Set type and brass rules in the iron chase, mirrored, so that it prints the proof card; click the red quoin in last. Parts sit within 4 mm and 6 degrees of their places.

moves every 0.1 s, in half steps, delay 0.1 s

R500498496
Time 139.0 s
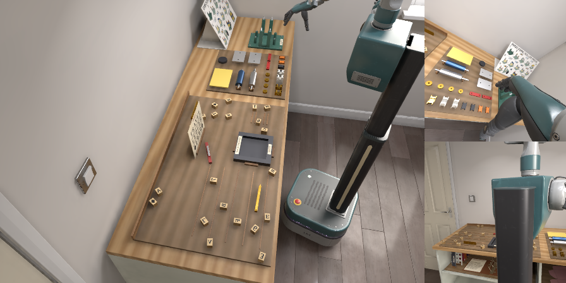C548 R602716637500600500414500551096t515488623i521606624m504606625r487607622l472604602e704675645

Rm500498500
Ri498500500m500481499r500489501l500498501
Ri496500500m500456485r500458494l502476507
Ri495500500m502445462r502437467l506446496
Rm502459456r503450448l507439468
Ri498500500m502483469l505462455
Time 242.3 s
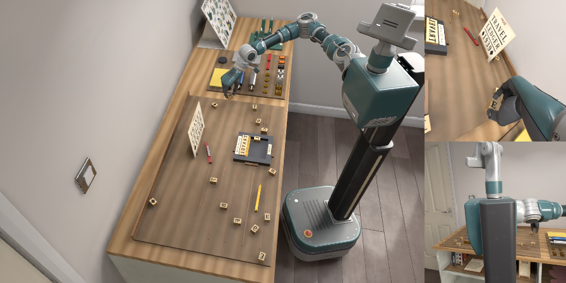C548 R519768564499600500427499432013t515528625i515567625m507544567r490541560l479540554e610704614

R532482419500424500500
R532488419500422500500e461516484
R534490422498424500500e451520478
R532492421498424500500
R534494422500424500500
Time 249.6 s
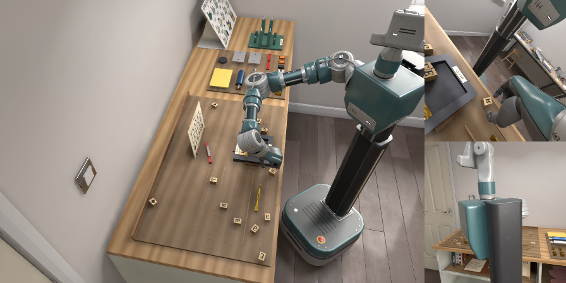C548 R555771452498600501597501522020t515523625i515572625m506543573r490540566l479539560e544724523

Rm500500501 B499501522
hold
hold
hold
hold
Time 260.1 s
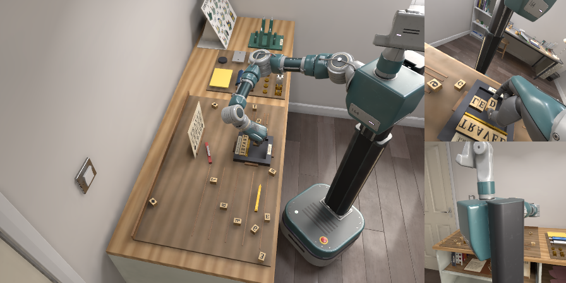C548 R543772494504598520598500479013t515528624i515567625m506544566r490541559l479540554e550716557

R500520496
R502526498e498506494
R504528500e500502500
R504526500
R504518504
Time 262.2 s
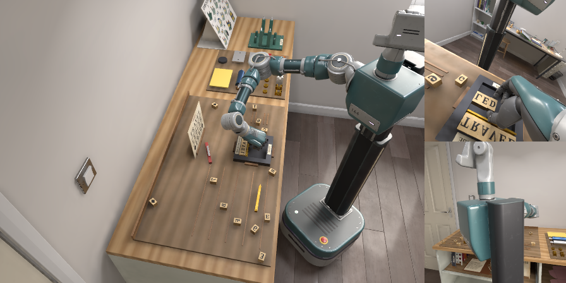C548 R543780494505597522598500479019t514523624i515571625m507543574r490541563l478540558e550718556

Rr500500502l500500501
R502500500r500500502
hold
R502500500r500499501l501499501
Rr500499501
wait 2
R502490500
R504478504500502502500
R515464525498504502500
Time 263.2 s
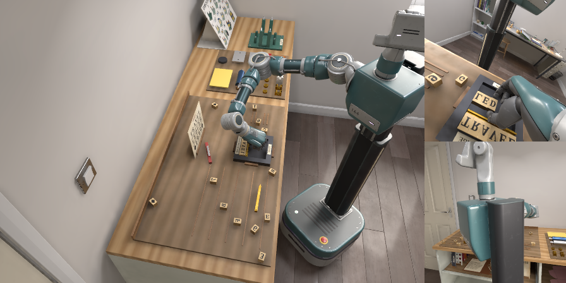C548 R543779494505597522598500479019t514523624i515571625m507543574r490540566l479539559e550717556

R528460551498506500500t501498500i500502500
R542472584498508500500
R551492601498510500500i500502500
R546510588498508500500
R531520560498506500500
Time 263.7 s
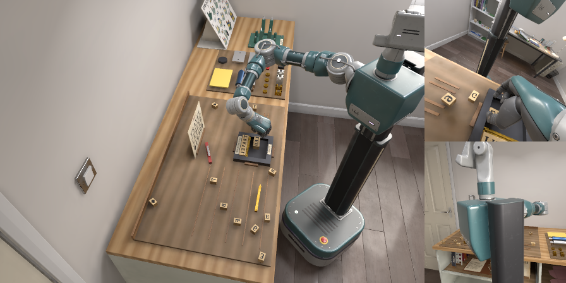C548 R552774514505598519596500472023t515521624i515573625m506543574r490540566l479539559e562708576

R515516527
R506506508
hold
hold
hold
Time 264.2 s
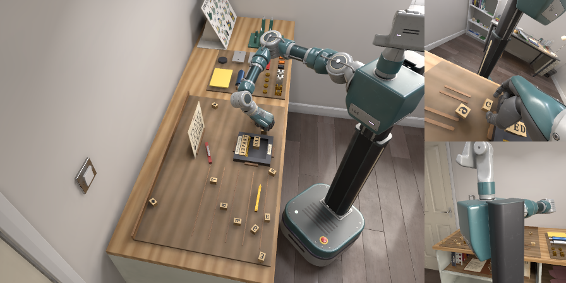C548 R554776518506598519596500471023t515521624i515573625m506543574r490540566l479539559e564706579

R508510504
R510520506
R508526506
R504524502t500502500i500497500
R504516500t500504500i500495500
Ri500495500
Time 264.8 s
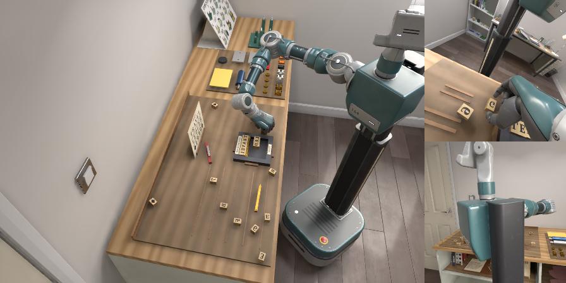C548 R555781519506598519596500471021t515522624i515572625m506543574r490540566l479539559e565707579

Rt500504500i500495500
Ri500495500
Rt500503501
Rt500499500i500498499
Rt500504499i501495498m500500499r500500499
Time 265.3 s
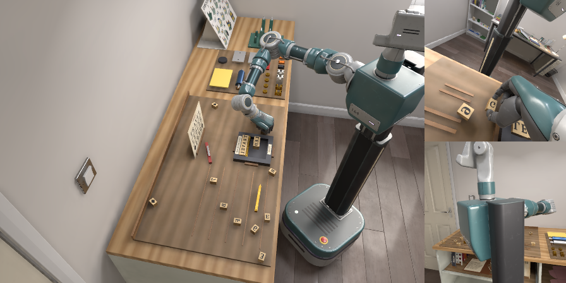C548 R555781519506598519596500471014t516525625i515566626m507543574r490540566l479539559e565707579

R502498498t500505498i501494498m500500497r500500497l500500497
R502490498t500506498i500495499
R502476498t500506499m500500497r500500497
R500450494m500500497r500500497l501501498
R495432480m500500497l501501498
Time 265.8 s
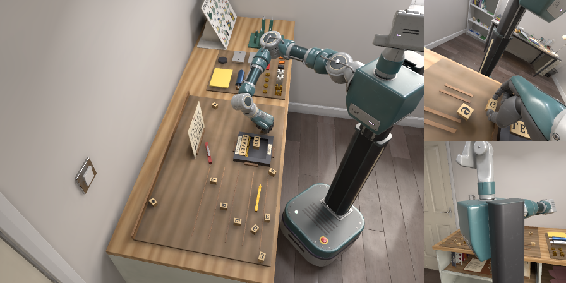C548 R554776518506598519596500471014t515526624i515565625m507544570r490540562l479540556e565706579

R475440437500496500500m500500497r500501498l500501498
R457464396500492498500e434538417
R448488375502488498500
R452502384502490500500
R468516416500494502500
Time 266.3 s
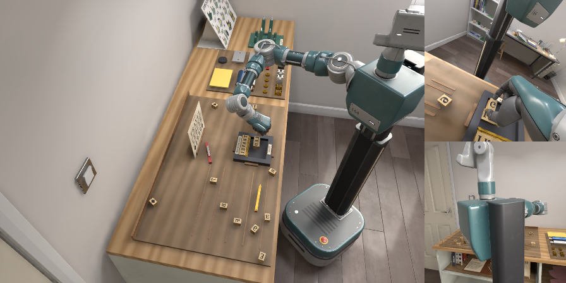C548 R545768498506598520597499477013t515526624i515565625m507544567r490541560l478541554e551714559

R484524453498496502500
R495518484
R500508496
hold
hold
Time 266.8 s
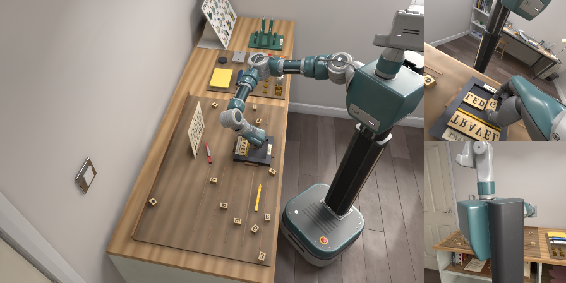C548 R541772489505598519598499479013t515526624i515565625m507544567r490541560l478541554e549717553

hold
R504504500
R506508500498498502500
R506518500
R504524500
R504528500
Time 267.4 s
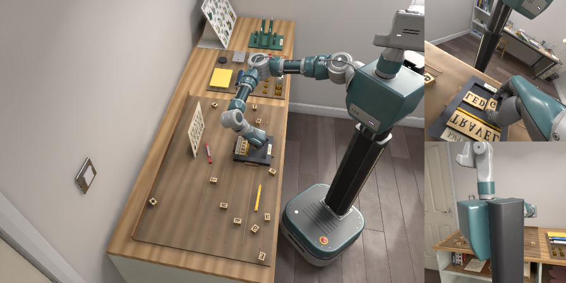C548 R542775489504598518598500480013t515526624i515565625m507544567r490541560l478541554e549718553

R504526500
R504520502
R504510504
hold
R502500502t500504499i500496499m500500499r500501499
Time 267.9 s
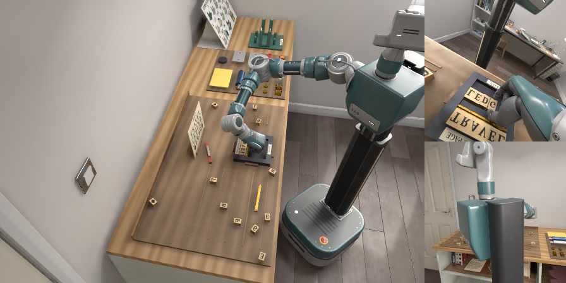C548 R542780489504598518598500480013t515526624i515565625m507544567r490541560l478541554e550720553

Rt500501500i500499500r500500499
Rt500499500i500501500m500500501r500499500
R504498500t500499500i500501500m500500501r500500501
Rt500498500i500502500
Rt500497500i500502500
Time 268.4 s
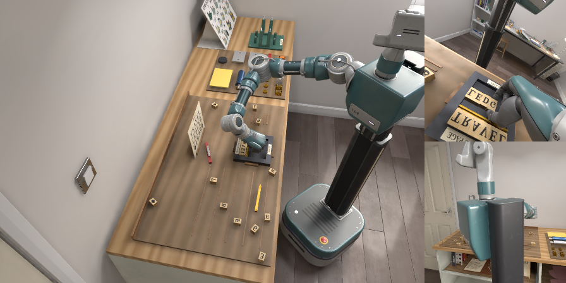C548 R542780489504598518598500480016t515524624i515567625m507544567r490541560l478541554e550720553

Ri500502500
Rt500499500i500503500m500500502r500500502l500499502
Rm500500505l501498503
hold
Rm499499503r500500502l501499503
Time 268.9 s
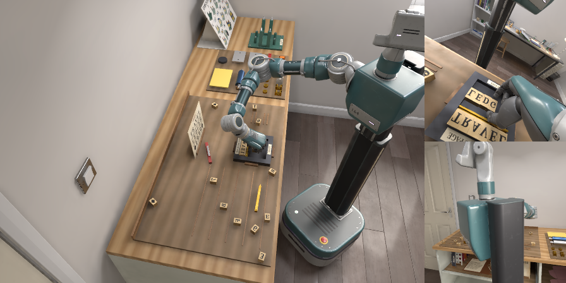C548 R542780489504598518598500480020t515522624i515571625m507543572r490541562l479539556e550720553

Rm499500502l500500502
Rr500500502
R502498500r500500502l500500501
R502490500m500500501l500500501
R502478496r500499501
R505462482500506506500
R506454462499516512500t500498500i500502500r500499501
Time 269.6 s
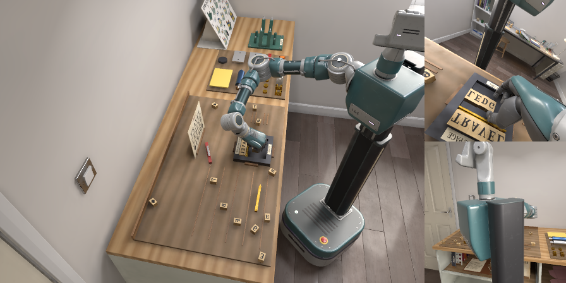C548 R542776488503598518598501479020t515522624i515571625m506543574r490540565l479539559e549719553

R505458432501530520500e487484481
R506470408503542526500
R507482392505550526500
R507488388505552522500
R507492388503554518500
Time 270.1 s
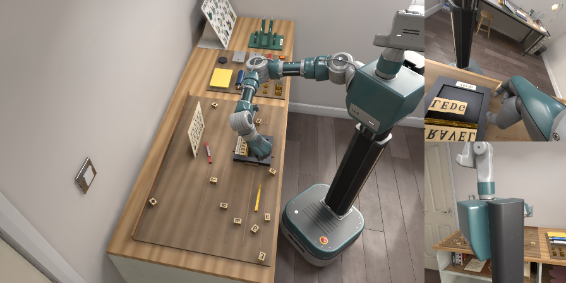C548 R542769466491597523582520446023t515521624i515573625m506543574r490540566l479539559e545717543

R505494388501556514500
R503498388498556510500
R503500386496556508500e489502431
R503502388492558506500e495508438
R503504390486558503500e499512442
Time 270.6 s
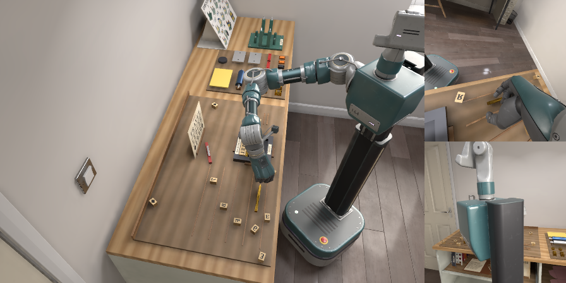C548 R543768434496597524539524411023t515521624i515573625m506543574r490540566l479539559e542719525

R503510392482558503500
R501514396478556505500
R505518404474552505500
R504524416474546507500
R505528438480534505500
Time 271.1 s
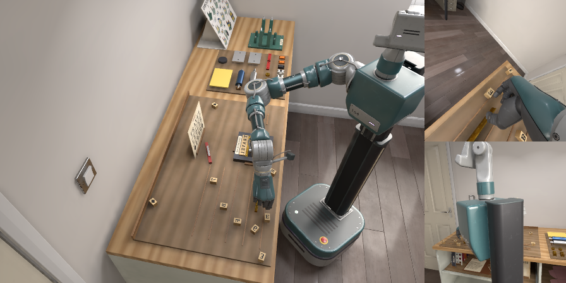C548 R543771410500600507499507400023t515521624i515573625m506543574r490540566l479539559e544725513

R504530460486522503500
R501522482492512504500
R502510494
hold
hold
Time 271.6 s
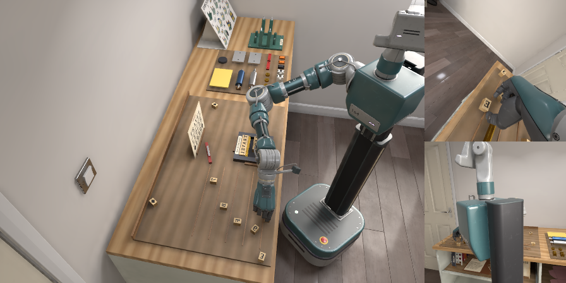C548 R543776405499600500488500401023t515521624i515573625m506543574r490540566l479539559e545729511

hold
R508510498
R512520497
R512528499
R506524500t500503500i500497500
R504516500t500505500i500495500
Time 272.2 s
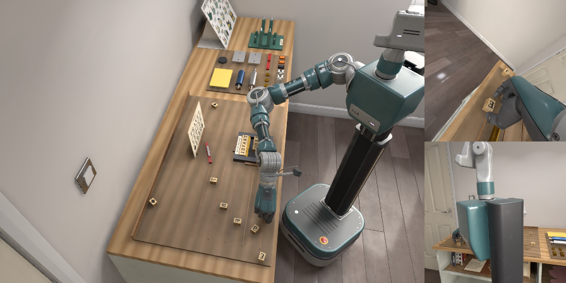C548 R545781405499600500488500401022t515521624i515573625m506543574r490540566l479539559e546731511

R502504498500498500500i500495500
Rt500504500i500495500
R502498500500500500500t500504500i500495500
Ri500495500
Rt500501500i500498500
